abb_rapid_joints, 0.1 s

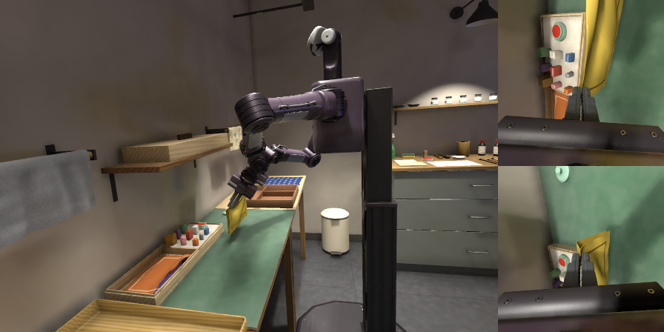R joints 19 26 -52 116 -19 -85 -14, 465 -32 177, 58 0 -82, -82 0 -58, 2. L joints 89 52 -118 124 -49 -48 59, 465 174 177, 58 0 -82, -82 0 -58, 2. Torso joints 803. Base. Camera 81 1219 519, 27 -95 -17, -96 -26 -7
T_ROB_R: MoveAbsJ [18.8,25.8,-52.5,116.1,-18.9,-85.4,-14.5], vmax, fine, tool0;
T_ROB_R: g_MoveTo 2.5;
T_ROB_L: MoveAbsJ [89.3,51.9,-117.5,124.3,-48.6,-48.2,59.3], vmax, fine, tool0;
T_ROB_L: g_MoveTo 2.5;
Set_torso [803.3];
Set_base [0.0,0.0,0.0];

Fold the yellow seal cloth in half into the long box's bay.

T_ROB_R: MoveAbsJ [28.8,25.6,-64.4,112.8,-15.3,-84.9,-7.5], vmax, fine, tool0;
T_ROB_R: g_MoveTo 3.3;
T_ROB_L: MoveAbsJ [90.1,60.0,-122.3,125.6,-34.4,-50.1,44.4], vmax, fine, tool0;
T_ROB_L: g_MoveTo 3.3;
Set_base [0.0,0.1,0.0];
